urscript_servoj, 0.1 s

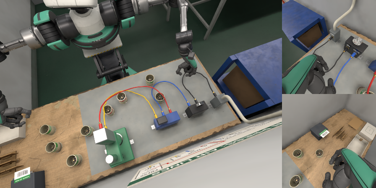R joints 136 81 -104 107 -96 95 -77, 498 -392 1056, 20 46 -87, 31 -87 -39, 13, tips 17 27 106, 17 67 108, 6 43 74, -10 40 66, -22 39 59. L joints 135 85 -120 112 -103 79 -74, 503 387 942, 17 -45 -88, -34 -86 38, 14, tips 17 -26 107, 17 -68 108, 6 -44 74, -10 -40 66, -21 -39 60. Torso joints 197. Base. Camera 804 84 1609, -39 6 -92, 34 94 -8
servoj([2.3770, 1.4160, -1.8093, 1.8596, -1.6688, 1.6526, -1.3362]) # right
rq_move(220) # right
set_thumb([0.017, 0.027, 0.106]) # right
set_index([0.017, 0.067, 0.108]) # right
set_middle([0.006, 0.043, 0.074]) # right
set_ring([-0.010, 0.040, 0.066]) # right
set_little([-0.022, 0.039, 0.059]) # right
servoj([2.3538, 1.4767, -2.0923, 1.9536, -1.7977, 1.3818, -1.2995]) # left
rq_move(217) # left
set_thumb([0.017, -0.026, 0.107]) # left
set_index([0.017, -0.068, 0.108]) # left
set_middle([0.006, -0.044, 0.074]) # left
set_ring([-0.010, -0.040, 0.066]) # left
set_little([-0.021, -0.039, 0.060]) # left
set_torso([0.197])
set_base([0.000, 0.000, 0.0000])

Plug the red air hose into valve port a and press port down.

servoj([2.3760, 1.4254, -1.8056, 1.8566, -1.6775, 1.6581, -1.3608]) # right
set_index([0.017, 0.068, 0.108]) # right
set_little([-0.021, 0.039, 0.059]) # right
servoj([2.3535, 1.4762, -2.0923, 1.9540, -1.7980, 1.3819, -1.2979]) # left
set_middle([0.007, -0.044, 0.074]) # left
set_ring([-0.010, -0.041, 0.067]) # left
set_base([0.000, 0.000, -0.0001])
